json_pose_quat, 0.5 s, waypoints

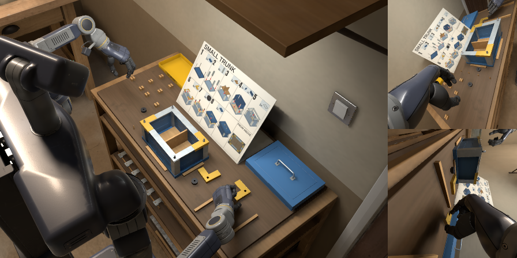R 483 -177 46, 76 -3 -65, 10 99 8, 18, tips 15 24 125, 15 70 125, 6 43 75, -10 40 66, -21 39 59. L 415 452 218, 0 0 -100, -76 65 0, 33, tips 15 -22 124, 24 -70 125, 6 -71 125, -10 -40 66, -21 -39 60. Base. Camera -33 -646 1222, 38 53 -76, 81 -59 0
{"right": {"position": [0.483, -0.177, 0.046], "rotation": [0.417, 0.064, 0.907, 0.012], "gripper": 0.018, "thumb": [0.015, 0.024, 0.125], "index": [0.015, 0.070, 0.125], "middle": [0.006, 0.043, 0.075], "ring": [-0.010, 0.040, 0.066], "little": [-0.021, 0.039, 0.059]}, "left": {"position": [0.415, 0.452, 0.218], "rotation": [0.001, 0.420, -0.907, 0.001], "gripper": 0.033, "thumb": [0.015, -0.022, 0.124], "index": [0.024, -0.070, 0.125], "middle": [0.006, -0.071, 0.125], "ring": [-0.010, -0.040, 0.066], "little": [-0.021, -0.039, 0.060]}, "base": [0.000, 0.000, 0.000]}

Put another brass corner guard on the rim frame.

{"right": {"position": [0.505, -0.166, 0.067], "rotation": [0.266, 0.295, 0.915, 0.073], "gripper": 0.020, "thumb": [0.015, 0.022, 0.125], "index": [0.015, 0.071, 0.125], "middle": [0.006, 0.044, 0.074]}}
